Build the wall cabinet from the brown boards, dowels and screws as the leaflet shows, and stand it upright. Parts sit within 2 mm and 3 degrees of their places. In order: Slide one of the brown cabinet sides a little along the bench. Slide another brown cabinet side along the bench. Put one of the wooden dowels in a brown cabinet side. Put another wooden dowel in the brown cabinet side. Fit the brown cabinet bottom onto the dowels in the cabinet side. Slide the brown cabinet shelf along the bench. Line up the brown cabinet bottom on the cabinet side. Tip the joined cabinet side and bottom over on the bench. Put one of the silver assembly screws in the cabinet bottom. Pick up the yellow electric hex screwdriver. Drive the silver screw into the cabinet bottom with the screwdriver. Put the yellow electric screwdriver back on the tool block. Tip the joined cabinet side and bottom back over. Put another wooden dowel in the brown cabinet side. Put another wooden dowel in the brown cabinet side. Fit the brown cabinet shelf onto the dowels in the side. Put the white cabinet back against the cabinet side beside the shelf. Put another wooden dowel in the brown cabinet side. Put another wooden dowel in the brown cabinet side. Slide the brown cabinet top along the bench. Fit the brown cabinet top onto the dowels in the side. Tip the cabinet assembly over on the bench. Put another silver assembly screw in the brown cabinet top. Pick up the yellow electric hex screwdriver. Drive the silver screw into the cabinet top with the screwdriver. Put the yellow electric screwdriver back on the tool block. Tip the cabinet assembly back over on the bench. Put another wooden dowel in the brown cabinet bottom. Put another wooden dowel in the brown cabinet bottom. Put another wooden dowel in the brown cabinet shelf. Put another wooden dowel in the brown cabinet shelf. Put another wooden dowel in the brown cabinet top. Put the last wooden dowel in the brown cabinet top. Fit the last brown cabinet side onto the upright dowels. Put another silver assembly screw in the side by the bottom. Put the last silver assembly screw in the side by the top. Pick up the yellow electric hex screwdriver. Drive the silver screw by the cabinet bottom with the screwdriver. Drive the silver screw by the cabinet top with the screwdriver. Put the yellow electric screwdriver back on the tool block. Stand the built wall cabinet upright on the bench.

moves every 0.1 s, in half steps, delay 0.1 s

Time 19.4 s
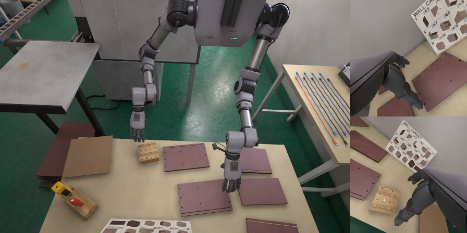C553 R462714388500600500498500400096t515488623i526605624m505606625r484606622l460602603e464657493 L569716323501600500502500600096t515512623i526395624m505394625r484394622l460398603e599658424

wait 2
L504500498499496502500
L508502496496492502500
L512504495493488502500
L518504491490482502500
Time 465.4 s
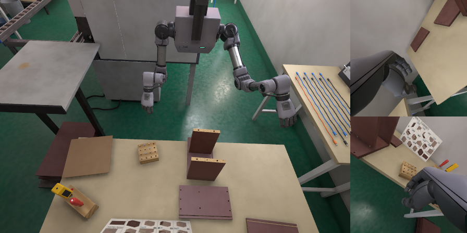C553 R473731442501600501497501400017t516531625i522562625m505563625r489540566l473538559e488730530 L660691394542591498507499600034t515478624i523429625m505429625r487429621l467428609e629696480

B497526503
B498517502
B499507501
hold
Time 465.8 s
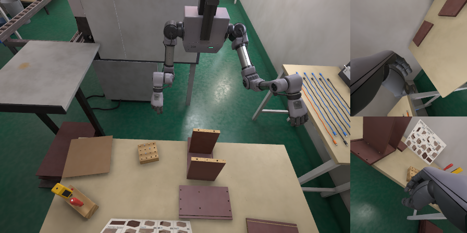C553 R485732443501600501498501400017t516531625i522562625m505563625r489540566l473538559e496730530 L672691396542591499506499600034t515478624i523429625m505429625r487429621l467428609e638696481

hold
hold
hold
R510482479500494500500 L474500497500508503500m500501500l500502500
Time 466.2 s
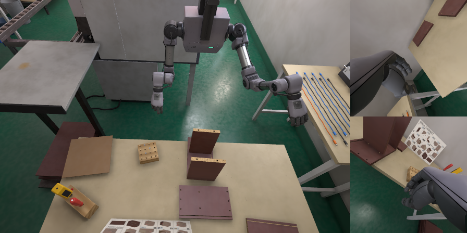C553 R484731443501600501498501400017t516531625i522562625m505563625r489540566l473538559e496730530 L671691396542591499506499600034t515478624i523429625m505429625r487429621l467428609e638696481

R516460459501488498500 L444500492503516505500t500497500i500503500m500504500r500504500l501505500
R523442438501484498500 L419498484505522509500t500493500i499507500m500505500
R529434431503482497500 L409496481505524509500i500504500m500505500r500504500l501505500
R536430429503480497500 L404498484507526511500t500497500i500504500m500505500r500504500l501504500
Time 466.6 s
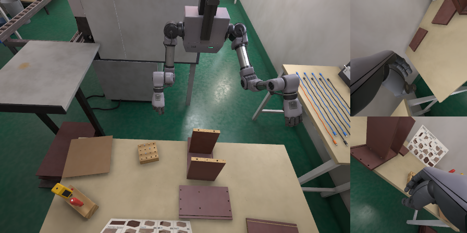C553 R488723433502600502507502400017t516531625i522562625m505563625r489540566l473538559e498724513 L658691394537593496519497598025t515473624i522433625m505433625r487432621l468433609e630695478

R536432429501478498500 L404498484505528512500t500498500i500504500m500504500r500504500
R539434428500476497500 L404498484505528512500t500498500r500504500
R542436428500476497500 L404498484507526511500t500501500i500499500m500501500r500502500
R546438426500476497500 L400498482505528512500t501487497i500506499m500504499
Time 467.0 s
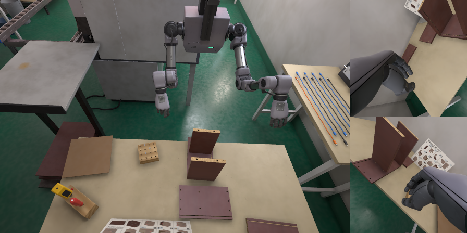C553 R496708418503600504524503403017t516531625i522562625m505563625r489540566l473538559e503712493 L637691391529595493538495592018t515471624i522437625m505437625r488437621l468436609e618693474

R549444429500474497500 L405500483505528512500t500500501i500501500m500501500
R558448428497470497500 L404500484505528512500t500498500i500501500m500501500
R561454431497470497500 L404500484507526511500t500504502i500498501m500498501
R567462433496468499500 L405498483505526509500
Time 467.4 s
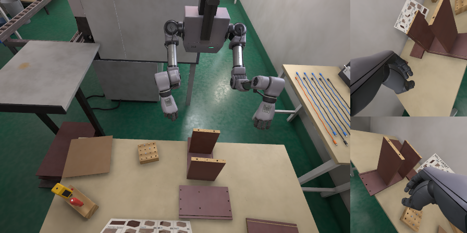C553 R507696402503600504543502410017t516531625i522562625m505563625r489540566l473538559e507697479 L615691387520598492557495582013t515467624i522439625m505439625r488437621l468436609e608689471

R572470435494466498500 L405498483504526511500t500501500m500499500
R576480441494464498500 L402498483505528512500
R575488448493464499500 L402500483505528512500
R577496455493464499500 L400498482505528512500
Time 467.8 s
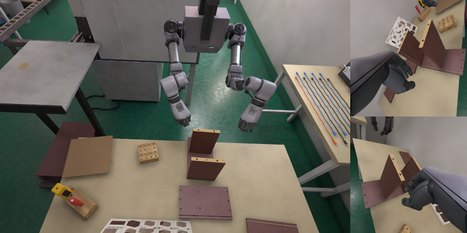C553 R523690389503600503565500424017t516531625i522562625m505563625r489540566l473538559e513682471 L594691384511599494573497569015t515468624i522438626m505438625r488437621l468436609e599682469

R574502465493464499500 L402498483505526512500
R563504475493470499500 L402498483505526512500
R545504483494480500500 L408500483504526511500
R523504491497490500500 L422500487504522508500
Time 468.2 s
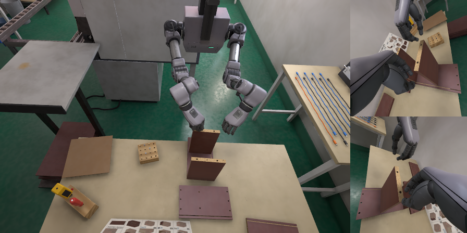C553 R537690381503600499581497441017t516531625i522562625m505563625r489540566l473538559e517671467 L573690380501600497585501553016t515468624i522438626m505438625r488437621l468436609e593671466

R508502496497496500500 L441498490502516507500
L468500494500508506500
hold
hold
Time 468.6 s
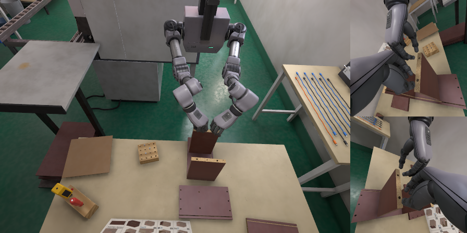C553 R539690381503600498583497444017t516531625i522562625m505563625r489540566l473538559e517671467 L562690379497600499590503544016t515468624i522438626m505438625r488437621l468436609e591664464

L501500498500500500500
hold
hold
L502500501
